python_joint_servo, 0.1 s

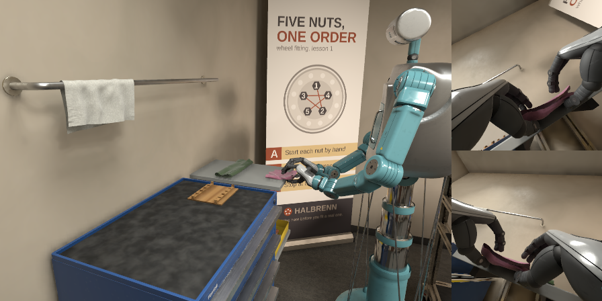R joints 12 4 -43 57 21 41 8, 475 29 977, 70 61 -37, 47 0 88, 30, tips 15 25 125, 21 68 125, 4 70 125. L joints 13 25 -61 77 -105 -52 144, 475 109 977, 85 -26 -45, -47 -1 -88, 30, tips 15 -25 124, 21 -69 126, 4 -71 125. Torso joints 495. Base. Camera 182 1427 1439, 41 -88 -24, -91 -42 -1
right.servo_j([0.218, 0.062, -0.753, 0.992, 0.374, 0.720, 0.136])
right.gripper.move(0.030)
right.move_thumb(0.015, 0.025, 0.125)
right.move_index(0.021, 0.068, 0.125)
right.move_middle(0.004, 0.070, 0.125)
left.servo_j([0.235, 0.438, -1.071, 1.345, -1.825, -0.908, 2.507])
left.gripper.move(0.030)
left.move_thumb(0.015, -0.025, 0.124)
left.move_index(0.021, -0.069, 0.126)
left.move_middle(0.004, -0.071, 0.125)
torso.move(0.495)
base.move(0.000, 0.000, 0.000)

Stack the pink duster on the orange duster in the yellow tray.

right.servo_j([0.213, 0.063, -0.754, 0.996, 0.374, 0.722, 0.135])
right.gripper.move(0.019)
right.move_thumb(0.016, 0.036, 0.122)
right.move_index(0.021, 0.061, 0.123)
right.move_middle(0.004, 0.066, 0.124)
left.servo_j([0.234, 0.436, -1.074, 1.337, -1.829, -0.913, 2.512])
left.gripper.move(0.023)
left.move_thumb(0.015, -0.027, 0.124)
left.move_index(0.021, -0.066, 0.125)
left.move_middle(0.004, -0.066, 0.125)
